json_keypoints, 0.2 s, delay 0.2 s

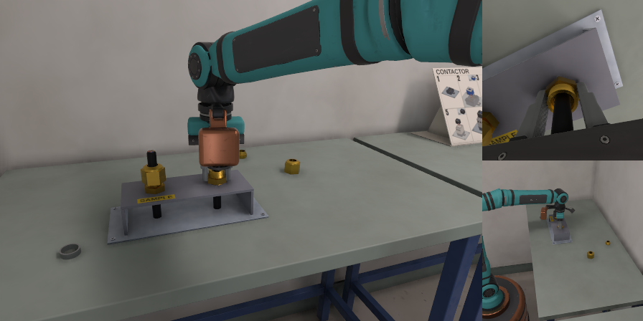R 553 297 85, 0 0 -100, 3 -100 0, 37. Camera -74 308 350, 93 -9 -35, -10 -100 1
{"arm": {"points": [553.0, 297.2, 204.6, 552.1, 326.2, 84.7, 553.6, 268.8, 84.6]}}

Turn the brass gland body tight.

{"arm": {"points": [553.0, 297.2, 204.3, 565.6, 317.5, 84.3, 540.0, 277.3, 84.3]}}
